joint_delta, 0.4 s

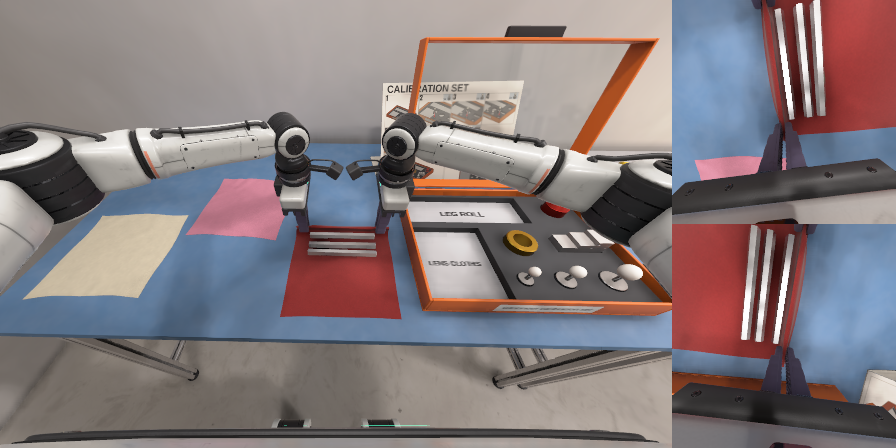R joints 83 26 -88 82 80 -86 -32, 539 -117 29, 8 0 -100, 100 -2 8, 8. L joints 89 19 -97 78 87 -80 -32, 544 83 29, 8 0 -100, -100 2 -8, 6. Torso joints 345. Base. Head 0 48. Camera 149 0 472, 67 0 -74, 0 -100 0

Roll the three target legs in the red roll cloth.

R517540489618441517582501 L526546487625440529591499 T499 B500500500
